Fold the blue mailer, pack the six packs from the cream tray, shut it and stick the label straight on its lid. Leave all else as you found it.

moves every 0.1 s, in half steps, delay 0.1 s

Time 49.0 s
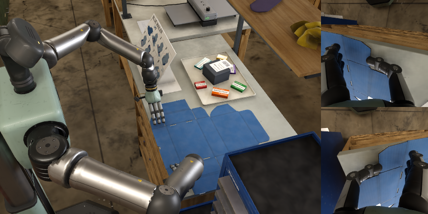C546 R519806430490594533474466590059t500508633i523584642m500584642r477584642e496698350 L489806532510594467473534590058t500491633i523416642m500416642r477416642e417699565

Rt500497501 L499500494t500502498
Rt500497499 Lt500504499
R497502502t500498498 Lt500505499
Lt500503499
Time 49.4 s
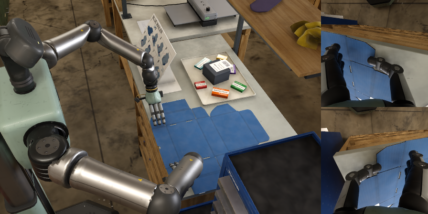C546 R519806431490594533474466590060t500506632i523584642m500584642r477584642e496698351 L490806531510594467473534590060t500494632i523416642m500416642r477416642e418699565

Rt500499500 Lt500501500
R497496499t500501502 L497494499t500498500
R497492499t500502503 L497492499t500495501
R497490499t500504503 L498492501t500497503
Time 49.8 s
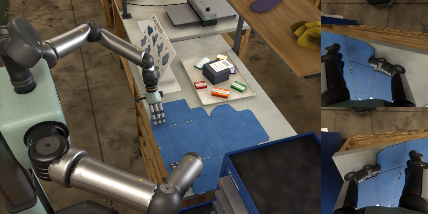C546 R519806432490594533474466590061t500505631i523584642m500584642r477584642e496698351 L490806531509594468473534590062t500496631i523416642m500416642r477416642e418699565

R499492498503500501500t500501503e501492502 L498492501497500499500t500500503
R499494498506500501500t500499502 L500492500494500499500t500502503
R500494500511500503500t500497502 L499492498489500497500
R498492501517500504500 L497494499482500494500
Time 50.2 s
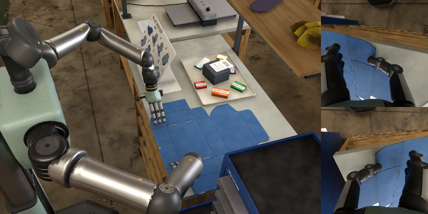C546 R519805432490593535474464590060t500507635i523584642m500584642r477584642e496697350 L490804531510593466474536590060t500494634i523416642m500416642r477416642e417699566

R497492499522500505500 L497492502479500492500t500501501
R496492500526500508500 L497492499474500492500t500501501
R497490499526500508500t500499501 L497490499474500492500t500501501e485514507
R500488500525500506500 L499490498477500493500t500501501e490512504
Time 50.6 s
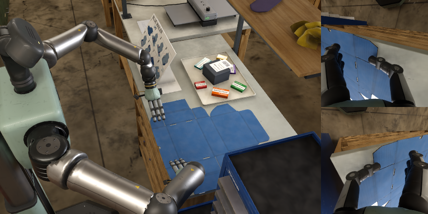C546 R518804432486586548476450583062t500505636i523584642m500584642r477584642e493699344 L490803531514586452476550583061t500495636i523416642m500416642r477416642e413702568

R498490501518500503500 L499488498482500494500t500501501e492510502
R498488504506500501500 L499488494493500497500e503498501
R496488505 L498490497500500500500e506496499
L499492498
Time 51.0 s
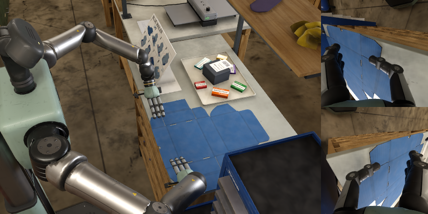C546 R518801433483580558478439576063t500504637i523584642m500584642r477584642e491701340 L490801530517579442478561576062t500496637i523416642m500416642r477416642e410703569

hold
hold
hold
R499504491474502492500 L496506509526500508500
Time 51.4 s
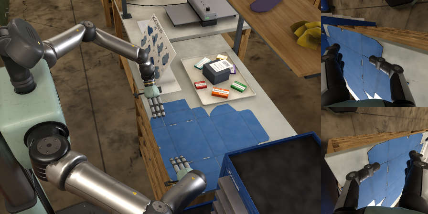C546 R518801433483580558478440577063t500504637i523584642m500584642r477584642e491700340 L490800530517580442478560576063t500496637i523416642m500416642r477416642e410702569

R502510485452502487500 L496512521549502515500
R504512488458500488500 L498512520542502512500
R502518492474500492500 L496516512525500506500
R500518496 L496518505511500503500
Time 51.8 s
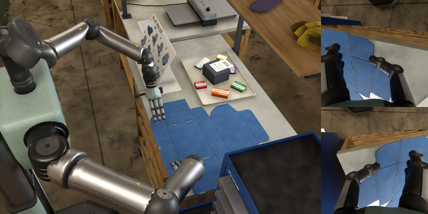C546 R519804430489593536475463589063t500504637i523584642m500584642r477584642e495697347 L489803534510593464474537589063t500496637i523416642m500416642r477416642e416698566

R496514500496500498500e510502520 L497514499
R495508503 L499510494
R493504511t500498501 L502504487
R493504516t500496502 L501502483t500501501
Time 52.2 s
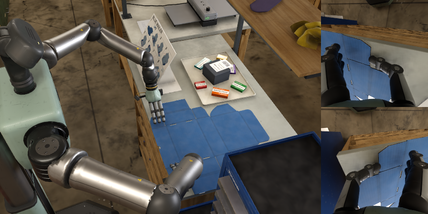C546 R519806430491594533475466591061t500506636i523584642m500584642r477584642e496697350 L490805534509594467474534590062t500495636i523416642m500416642r477416642e418699565

R493504516 L503502482500500500500t500501501
R493504516t500497501 Lt500499500
Rt500500499 L502504485t500497498
Rt500504498 Lt500493496
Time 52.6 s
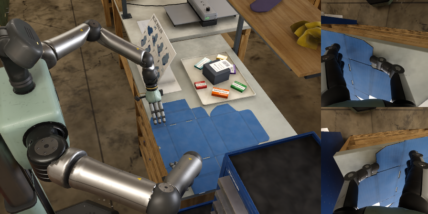C546 R519805432492594532475467591065t500502636i523584642m500584642r477584642e497697351 L490805533510594468474534590064t500498637i523416642m500416642r477416642e418699565

Rt500508497 Lt500491495
Rt500511497 Lt500490494
R495502510t500510499 L501500486t500488494
R496498512t500509500 L501496486t500488494
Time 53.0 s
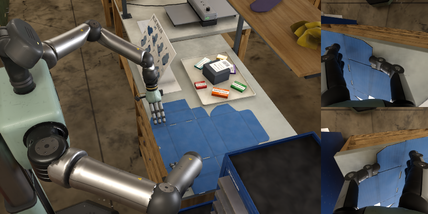C546 R519806431491594532475467591062t500505635i523584642m500584642r477584642e497697351 L490805533509594468474533591063t500496636i523416642m500416642r477416642e418699565

R494496513t500509500 L502494487t500487494
R494496513503498501500t500507499 L502494487
R494496513506498501500t500506496 L503492486494502499500t500488492
R494496513511498503500t500502496 L502492485489502497500t500489491
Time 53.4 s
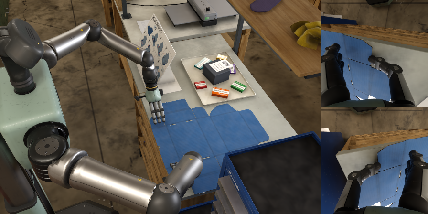C546 R519805431491594532475466591061t500506639i523584642m500584642r477584642e496697351 L490805534509594468474533591061t500495638i523416642m500416642r477416642e418698565

R494494513517500504500t500497498 L502492485482500494500t500492493
R494492513522500505500t500495499 L502490485477500493500t500495494
R493492511526498508500t500497498 L501490486474502492500t500498496
R494492509529498508500t500503496 L502490487473502491500t500499496
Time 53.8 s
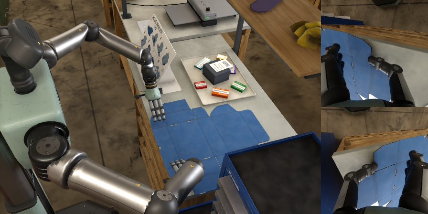C546 R519804432488589543476455586070t500497640i523584642m500584642r477584642e494698346 L490803533512589456475545586061t500494636i523416642m500416642r477416642e415700567

R495490508528500507500t500512492 L503490489474500492500t500499497
R496488509525500506500t500518489 L503488489477500493500t500498497
R496484512 L502486487t500497497
R493484516504498500500t500515492 L499488484t500496498
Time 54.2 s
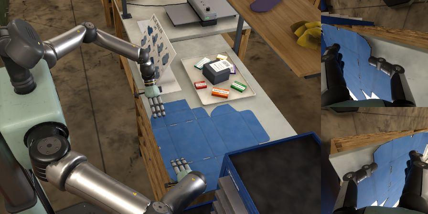C546 R519802432484580557479440578066t500501637i523584642m500584642r477584642e491701340 L490801532517580443477560577061t500495633i523416642m500416642r477416642e411703569

Rt500512496 Lt500495500
R493496516t500510499 L500500488500502500500t500496502
Rt500505502 L500502488t500498506
Rt500494510 Lt500503508
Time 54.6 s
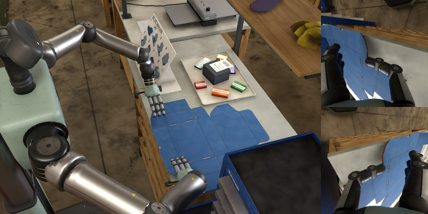C546 R519800432484580558479440577051t500516627i523584642m500584642r477584642e490701340 L490799532517580442478560577055t500488629i523416642m500416642r477416642e410703569

Rt500480516 Lt500509510
Rt500479516 Lt500515510
Rt500482512 Lt500513506
Rt500486506 Lt500510501
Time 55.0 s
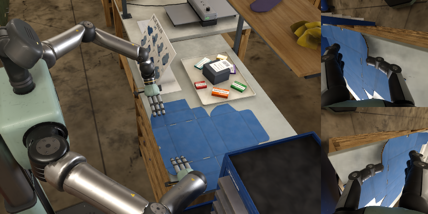C546 R519800432484580558479440577058t500508634i523584642m500584642r477584642e490701339 L490799532517580442478560577059t500493633i523416642m500416642r477416642e410703569

Rt500490501 Lt500510501
Rt500493500 Lt500504499
Rt500502497 Lt500495495
Rt500514492 Lt500486493
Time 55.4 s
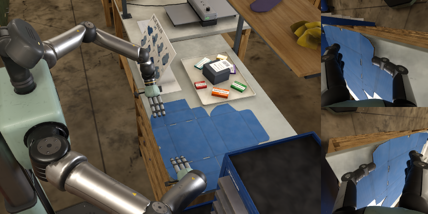C546 R519801433484580557478440577074t500493639i523584642m500584642r477584642e491701340 L490800531516580442478560577069t500503634i523416642m500416642r477416642e411703569

R494498506t500517492 Lt500490499
Rt500513496 Lt500494505
Rt500509500 Lt500493504
Rt500507502 Lt500493504
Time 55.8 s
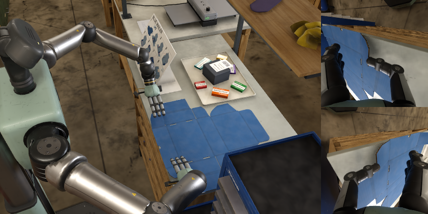C546 R519800432484580557478441578063t500504634i523584642m500584642r477584642e491701340 L490799532517580443478560577057t500491630i523416642m500416642r477416642e410703569

Rt500508502 Lt500498506
Rt500505504 Lt500507510
Rt500501505 Lt500518513
Rt500496504 Lt500514509
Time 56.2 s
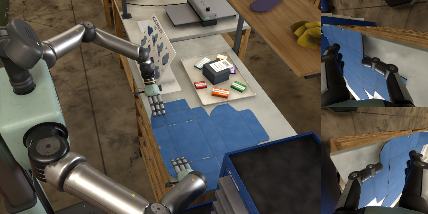C546 R519800431484580558479440577056t500511635i523584642m500584642r477584642e490700339 L490799531517580442478560577049t500483628i523416642m500416642r477416642e410703569

Rt500491502 Lt500510503
Rt500490502 Lt500509502
Rt500490501 Lt500509501
Rt500490500 Lt500509501
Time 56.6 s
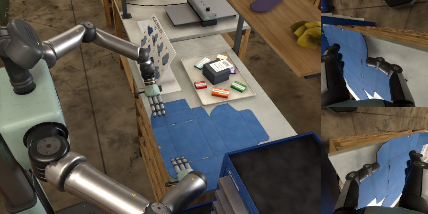C546 R519800432484580557479440577066t500501638i523584642m500584642r477584642e490701340 L490800531517580442478560577058t500492629i523416642m500416642r477416642e411703569

Rt500497498 Lt500507500
R493496511497500499500t500508494 L500496488506500501500t500502500
R494490509491500496500t500516492 L500490488511500503500t500496499
R493484511485500495500t500513496 L501486486517500504500t500490500e519476493
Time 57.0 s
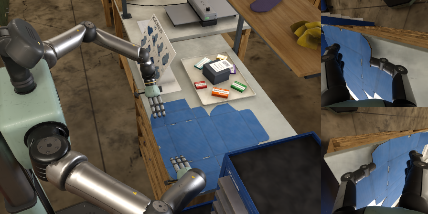C546 R519800434484582556478442579071t500496637i523584642m500584642r477584642e491701341 L491799531516582444477558578065t500498628i523416642m500416642r477416642e411703569

R492482514482500494500t500509500 L499486484519502505500t500493505
R491484520481498495500t500507503 L501486483520502506500t500493505
R492488521481498495500t500508502e526476545 L501490483520500506500t500493504
R491490524481498495500t500507502e525480548 L502494480519500507500t500498507
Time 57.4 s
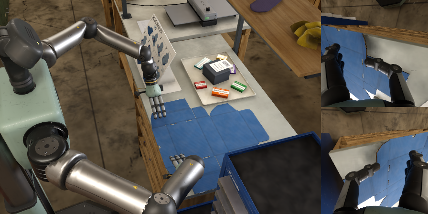C546 R518797434488589544476454586062t500505637i523584642m500584642r477584642e493696344 L491795529513589456475546586053t500487628i523416642m500416642r477416642e414697568

R494490513481500495500t500500501e520486540 L502492487518500506500t500505506
R494490506489500497500t500496500e511488526 L499490494513500502500t500508504
R496492500t500495499e505496511 Lt500507501
Rt500496499e504498507 L496496498
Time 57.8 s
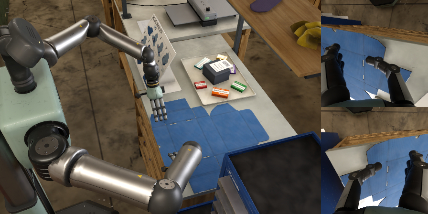C546 R518795437490593534475464590059t500507638i523584642m500584642r477584642e497693351 L492795527510594466474535590057t500490634i523416642m500416642r477416642e417694566

Lt500502498
Rt500498500 Lt500501499
Lt500501501
Lt500502502
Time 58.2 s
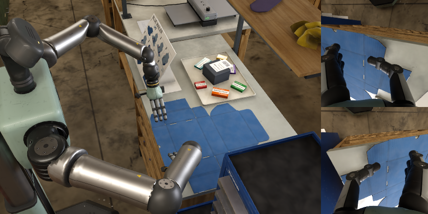C546 R518795437490593534475464590062t500504637i523584642m500584642r477584642e497692352 L492795527510594466474535590060t500493633i523416642m500416642r477416642e418693566

R498500492 L495500508t500502502
R504506472507502500500 L494502532497502499500t500501502
R508516460514502503500 L490510553493502500500
R507530465520502506500 L489530551483500496500t500501501
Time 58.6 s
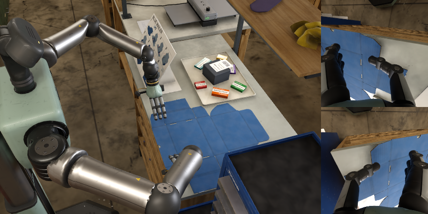C546 R518797433490592538476461589063t500504637i523584642m500584642r477584642e496693349 L491795532510593465475537590062t500495635i523416642m500416642r477416642e417693566

R506542480522500505500 L491546539477500493500t500501501
R501544494519500505500 L494548518477500493500
R498534504515500502500 L501540497482500494500
R497516502 L505526481488500496500
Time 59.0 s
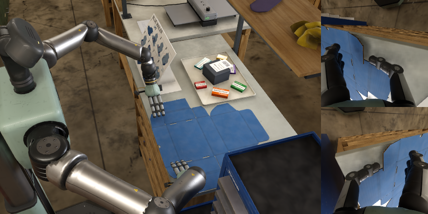C546 R519805430486585550478448582063t500504637i523584642m500584642r477584642e492700343 L490804538513586450477551583062t500496637i523416642m500416642r477416642e414701567

R497504499503500501500 L504510472496500498500
Rt500498502 L504504465511500503500t500503502
R497500499t500497502 L505502462529500508500t500504502
L504498469548500513500t500505503e554462469
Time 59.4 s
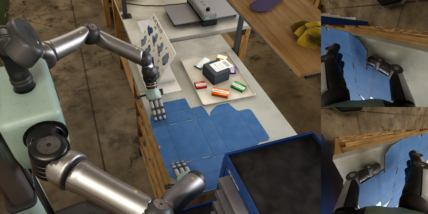C546 R519806431486584552478446581062t500505636i523584642m500584642r477584642e492701342 L491806532513587453477549584060t500494635i523416642m500416642r477416642e415704566

Rt500497501 L503494477563500518500t500505503
Rt500497500 L498492482568500519500t500505502
Rt500497499 L499492487563500518500
L497496495539500509500t500501499
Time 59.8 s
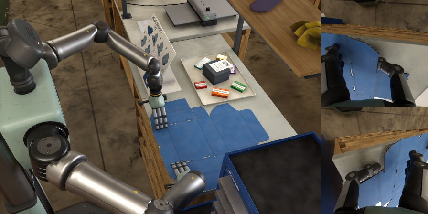C546 R519806431485584552478446581062t500505635i523584642m500584642r477584642e492702342 L492805529501600494473506596063t500496635i523416642m500416641r477416641e429695557

Rt500498500 L496502500t500499499r500501501
Lt500498500i500503502m500503502r500503502
Rt500499502 Lt500499502i500505504m500505504r500505504
R498500501502500499500t500500502
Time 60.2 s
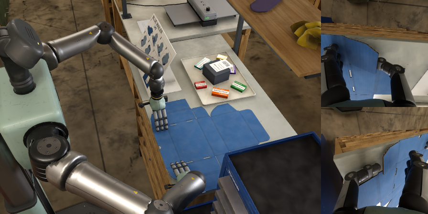C546 R519806430486584552478446581062t500505634i523584642m500584642r477584642e492702342 L492804529500600503473497596066t500497636i523413640m500413640r477413640e434693551

R500500507506498501500t500502502 Li500506504m500506504r500507504
R498498513508498502500t500502502 Li500508504m500508504r500508504
R497496518508498502500t500502501
R496494517507500503500t500501500
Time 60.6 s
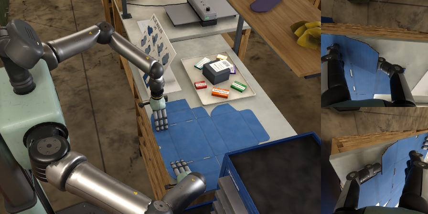C546 R519806432484582556478442578060t500506636i523584642m500584642r477584642e492702342 L493803528500600502473498596064t500497638i523416642m500416642r477416642e434693552

R494492518503500501500t500499500
R494492518494500499500t500497501
R492494521485500495500
R494494520480500494500t500497500e519480535
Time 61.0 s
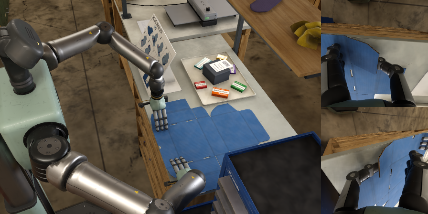C546 R518805435484582555477443579062t500505636i523584642m500584642r477584642e492703343 L493803528500600502473498596063t500497638i523416643m500416643r477416643e434693552

R496496512486500497500t500498498
Rt500499497
Rt500501496
Rt500503497
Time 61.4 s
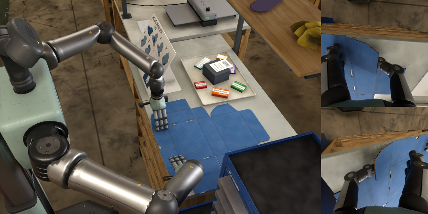C546 R518805437486587548476450583064t500503635i523584642m500584642r477584642e495700348 L493803528500600502474498596063t500497638i523416642m500416642r477416643e434693552

R498498504492500498500t500505498
R494496509467502492500t500507500 L494508506504500502500
R491496515447502486500t500507501 L494506506498500501500
R490496518436502483500t500505502 L496504505497500499500i500498499m500498499r500498499
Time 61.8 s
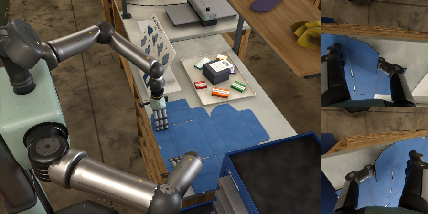C546 R517805438490593534475464590060t500507634i523584642m500584642r477584642e497699352 L493803528500600500474500596062t500497638i523417643m500417643r477417643e434693552

R490492522438502484500t500502503e533470653 L498498497i500496497m500496497r500496497
R489484535452500487500t500497502e518472648 L502490473514502503500i500494496m500494496r500495496
R485480544466500490500t500493500 L509482450523502507500m500495496r500495496
R482480551474500492500t500490501 L512478439526500508500t500499499i500499499m500499499r500499499e563486419
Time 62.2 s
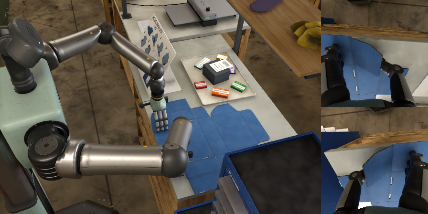C546 R516803443500600497474503597058t500508637i523584642m500584642r477584642e503692380 L493803525499600503474497597066t500497638i523414640m500414640r477414641e435694551

R482484551482500494500t500490501 L513480441519500505500i500502501m500502501r500502501
R484490547500500500500t500491501 L510488452502500499500t500497498i500503502m500503502r500503502
R486494539519500505500t500497498 L507494465480500494500t500495497
R491498524542500512500t500506495 L503498477458500488500t500493495
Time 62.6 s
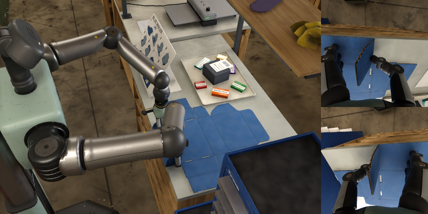C546 R513800453502600491475510596071t500495639i523584642m500584642r477584642e502691398 L496800515497599510474490596066t500498638i523415641m500415641r477415641e444691539

R494502513559500516500t500516491 L501500486441500484500t500492494
R495502508564500517500t500514495 L501500490436500483500t500493494
R497504507566500516500t500510499e480548372 L500504493436500483500t500496497
R498510508563500515500t500507503 L501510494438500484500t500501501
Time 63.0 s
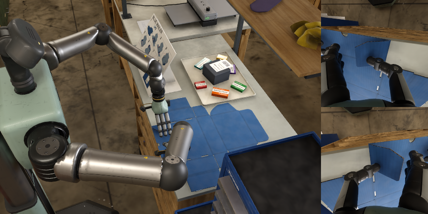C546 R512801457491594532476467591061t500505634i523584642m500584642r477584642e502697373 L497800510508594468476533591057t500490632i523416642m500415641r477415641e430697555

R497518511555500513500t500506503 L501518494446500484500t500506504
R496526509540500511500t500500505 L501526494459498487500t500509506
R497526507525502506500t500494505 L500526496474498492500t500511505
R498516504513502502500t500489503 L498514497t500509502
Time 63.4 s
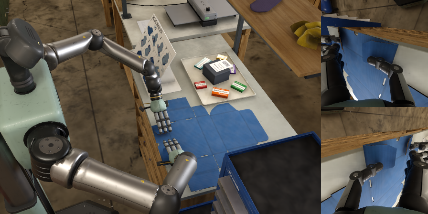C546 R511804460483577562480436574056t500511637i523584642m500584642r477584642e497708356 L498804508517577438480564574060t500493634i523416642m500415641r477416641e419709562

L496512498497500499500t500509501
Rt500490502 Lt500509500
Rt500490501 Lt500507501
R499494494t500490501 L495498508t500507504
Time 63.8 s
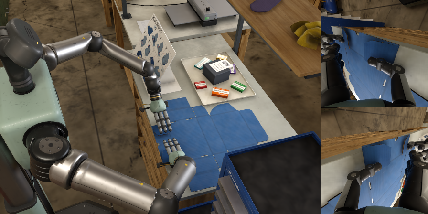C546 R511805461483574565481433571059t500507636i523584642m500584642r477584642e496710355 L498804507518574436481567572061t500494629i523416642m500415641r477416641e418711562

R498454485494502501500t500490501 L490456530504502502500t500506508e497462514
R499414479485504498500t500492500 L491416546515504505500t500502508
R514396470463502490500t500499500 L501396556537504510500t500497505
R534416475448500488500t500504501e534408563 L520414544551502514500t500495500
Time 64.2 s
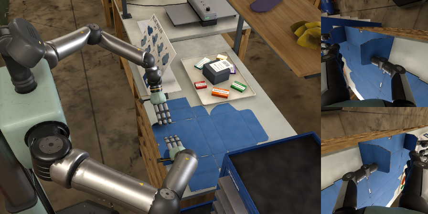C546 R512793457486580559481440577069t500498636i523584642m500584642r477584642e496704351 L498793515515580442481560578066t500499636i523416642m500415641r477416641e417703565

R562454513454500491500e540428614 L561454514544500511500t500497499
R569502544468500494500t500505501e533474630 L580506489531500509500t500499500
R545558538e522520597 L556560484
R512582516494500499500 L518582491
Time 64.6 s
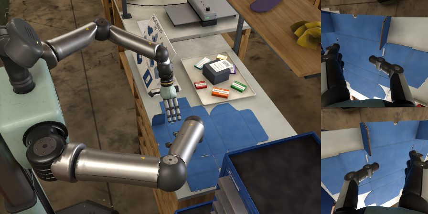C546 R524788461491593535478464591064t500502637i523584642m500584642r477584642e502691369 L510787518508593465478536591063t500496637i523416642m500415641r477416641e432691554

R496552500 L497552495
R492510498 L493512497503500498500
R493498497 L493498500
hold
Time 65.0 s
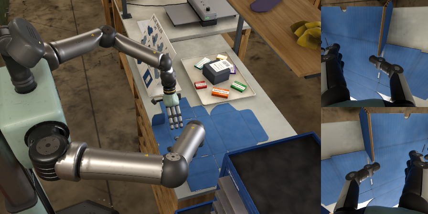C546 R525797461492594534478465591063t500504637i523584642m500584642r477584642e503696375 L511797517508594467478534591063t500496638i523416642m500415641r477416641e436697549

hold
hold
R500500500 L500500500
R500498500 L500500500
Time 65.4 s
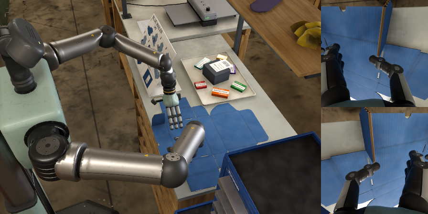C546 R525798461492594534478465591063t500504637i523584642m500584642r477584642e503696375 L511797517508594467478534591064t500497638i523416642m500415641r477416641e436697549

hold
L497498499
hold
hold
R489504497 L489502497
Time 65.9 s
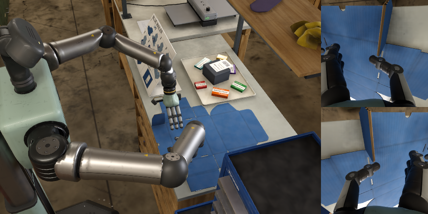C546 R525798461492594534478465591063t500504637i523584642m500584642r477584642e503696376 L511797517508594467478534591064t500497638i523416642m500415641r477416641e436697549

R478510495 L477510493500498500500
R470512486500498500500 L466510486
R464506480 L460506480500498500500
R461502475499498498500 L457502475
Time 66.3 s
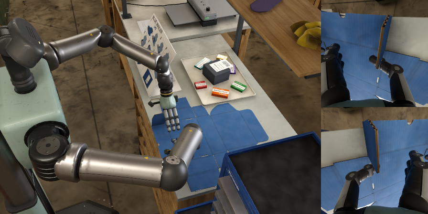C546 R521800459491594533477465591063t500504637i523584642m500584642r477584642e502697373 L506799515508594467477534591064t500497638i523416642m500415641r477416641e434698552

R461500470500498500500 L455500469500498500500t500500499e481502519
R460500469500498500500 L454498467e484500517
R458498470500498500500 L454498467498498501500e483498515
R458498470 L454498467
